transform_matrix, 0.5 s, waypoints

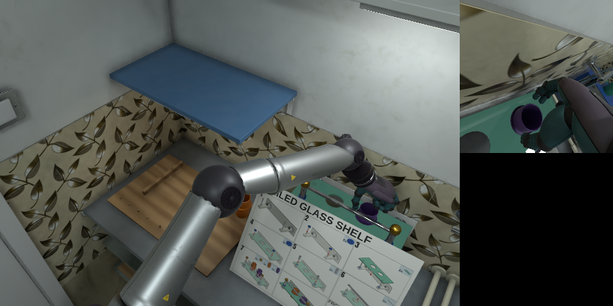R 763 -226 1055, 0 0 -100, 58 -81 0, 63, tips 15 8 124, 23 86 126, 6 86 126, -10 40 66, -21 39 59. Base. Camera 24 -288 1834, 59 44 -68, 60 -80 0
matrix: 0.814 0.581 -0.001 0.763 0.581 -0.814 -0.005 -0.226 -0.004 0.003 -1.000 1.055; gripper: 0.063; thumb: 0.015 0.008 0.124; index: 0.023 0.086 0.126; middle: 0.006 0.086 0.126; ring: -0.010 0.040 0.066; little: -0.021 0.039 0.059
base: 0.000 0.000 0.000

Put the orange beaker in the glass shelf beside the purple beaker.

matrix: 0.757 0.653 0.006 0.690 0.653 -0.757 -0.002 -0.155 0.003 0.005 -1.000 1.158; thumb: 0.015 0.007 0.124; little: -0.021 0.039 0.060
